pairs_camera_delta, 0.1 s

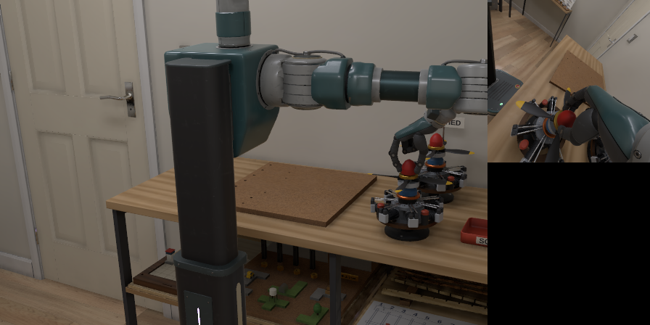R 421 12 1593, 3 96 29, -81 -15 57, 29, tips 17 22 124, 24 65 125, 7 68 125, -10 40 58, -21 40 53. Base. Camera 695, -5 -95 -30

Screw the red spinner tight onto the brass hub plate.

position x=+1 y=-1 z=+2 rotation rx=+0.5 ry=+9.2 rz=+2.5 grip=-15 thumb thumb_x=-1 thumb_y=+15 thumb_z=-3 index index_x=-2 index_y=-10 index_z=-3 middle middle_x=+0 middle_y=-9 middle_z=-3 ring ring_x=+0 ring_y=+1 ring_z=-1 little little_x=+0 little_y=+1 little_z=-1 | base forward=+0 left=+0 turn_left=+0.0
